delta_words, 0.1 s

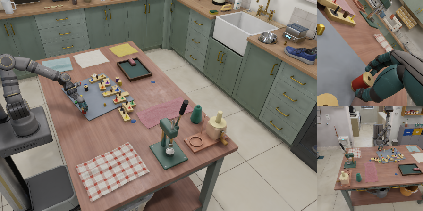R -439 1042 1161, 15 98 -14, 71 -21 -67, 38, tips 13 14 104, 20 64 105, 5 65 105. Base. Camera 1084, 2 65 76, 100 -4 0

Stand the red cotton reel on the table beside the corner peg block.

R down 2 close 9t500506500i500496500m500495500 B500500500
